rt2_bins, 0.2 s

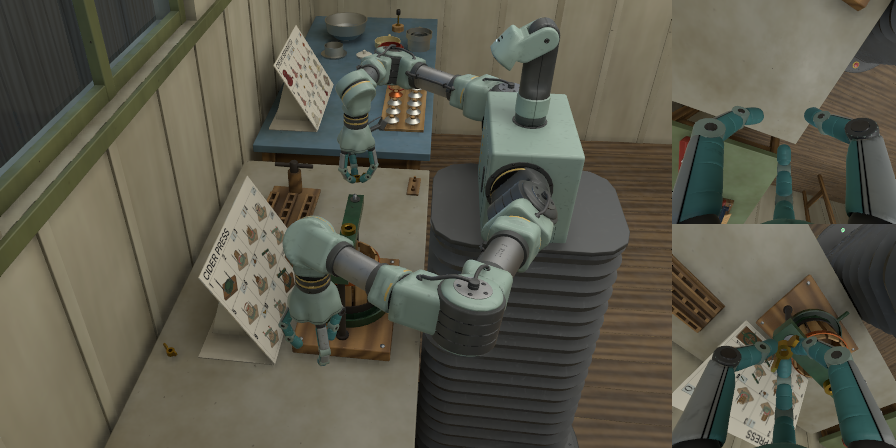R 402 -161 1033, 0 -1 -100, -34 94 -1, 14, tips 0 -16 146, 14 8 146, -11 7 146. L 400 430 1045, 0 0 -100, -57 -82 0, 53, tips 0 35 147, 30 -18 146, -30 -17 147. Base. Camera 222 1232 1926, 13 -79 -60, -99 -15 -2

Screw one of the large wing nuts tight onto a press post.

0 129 136 118 128 128 142 255 128 128 128 128 128 128 128 128 128 128 128 128 128 128 128 159 128 128 128 128 128 128 128 128 128 128 128 128
